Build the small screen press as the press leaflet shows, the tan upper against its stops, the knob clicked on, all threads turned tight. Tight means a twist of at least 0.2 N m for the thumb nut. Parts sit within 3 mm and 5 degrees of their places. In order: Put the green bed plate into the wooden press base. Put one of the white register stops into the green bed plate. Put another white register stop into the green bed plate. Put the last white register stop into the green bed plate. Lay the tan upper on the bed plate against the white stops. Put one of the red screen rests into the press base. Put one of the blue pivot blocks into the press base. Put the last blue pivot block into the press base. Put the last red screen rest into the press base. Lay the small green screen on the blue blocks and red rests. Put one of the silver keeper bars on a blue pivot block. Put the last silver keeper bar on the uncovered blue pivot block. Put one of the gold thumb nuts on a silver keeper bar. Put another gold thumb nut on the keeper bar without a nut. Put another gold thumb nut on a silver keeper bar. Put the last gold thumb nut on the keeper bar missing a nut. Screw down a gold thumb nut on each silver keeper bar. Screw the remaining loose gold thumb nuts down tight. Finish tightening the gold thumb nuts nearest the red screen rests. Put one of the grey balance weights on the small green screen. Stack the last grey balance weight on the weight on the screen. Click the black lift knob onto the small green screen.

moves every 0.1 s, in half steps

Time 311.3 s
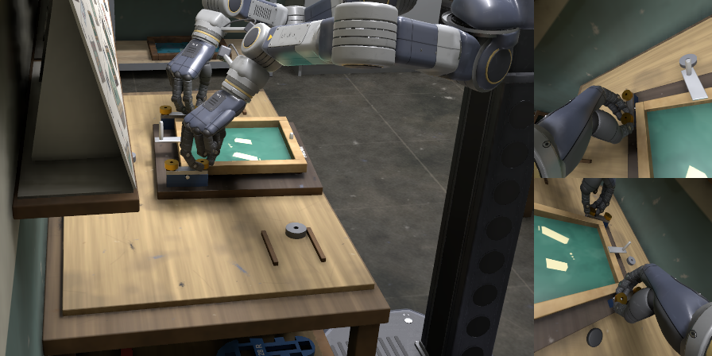C527 R470662646501600500441500420017t516529624i524559625m507562625r490542556l478541551e525640727 L480662582500600500585500552015t519469624i525437626m505442624r490457556l478458550e541584532

R499498504500490500500t500498500i500502500m500502500r500499501l500500501 L499498502500490500500t500502500i499498500m500498500
R501498502500480500500t500497500i500503500m500503500 L499498502501478502500t499503500i500497500m500496500e486498517
R501500502500454500500t500497500i500503500m500504500 L501498502502450501500t499503500i500496500m500496500
R502500501500426500500t499497500i500507500m500504500r500500502l501498503 L502498501502422499500t497504500i500496500m501492501r500502503l500500503e456514556
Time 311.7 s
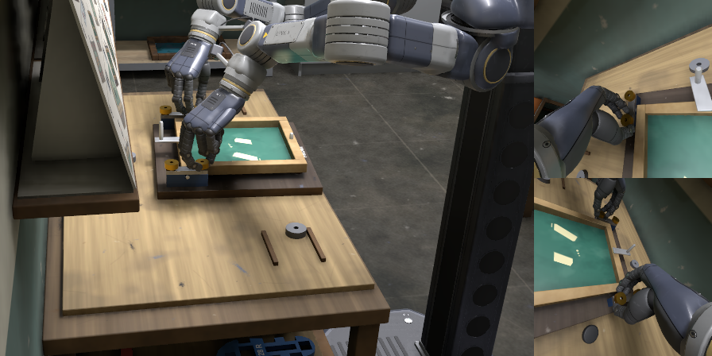C527 R470662647500600500456500410024t516525624i524563625m507566625r490541557l478541552e524639727 L479661582499600500573500568023t519474625i524433626m505438624r490458556l478458550e537584536

R502498499500414500500t499499500i499507500r500501505l501499503 L502500501499410498500t496503500m501493501r500502506l500501504
R502496499498420501500r500500505l501497504 L504500499499408498500t497501500r500501505l501502506e457524567
R503498497498450501500i500501500l501498503 L506500498500408500500i500500499r500500503l500501503
Rr499500502l501499503 L506498498498414501500r500500502e471516558
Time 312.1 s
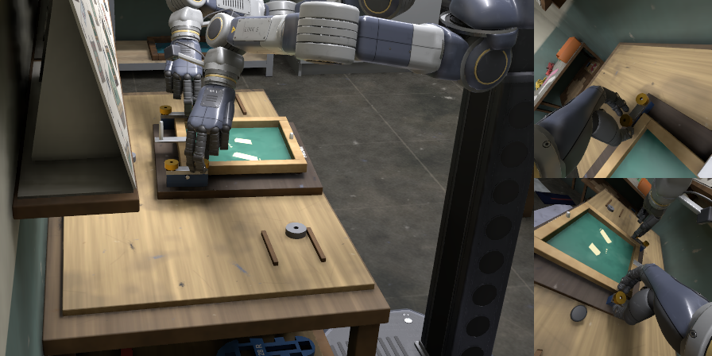C527 R470662646500600500509500400030t516524624i523570625m507568625r491541562l479538557e517635722 L479662582499600501514499599030t516476624i524431626m506431625r490459561l478460556e528589549

Rr499500502 L504498501499448498500r500500502l501501503e483498542
Rr500500502l500500501 L502498501500482500500r500500502
Rr500500502l500500501 Lr500500502l501501503
Lr500500502
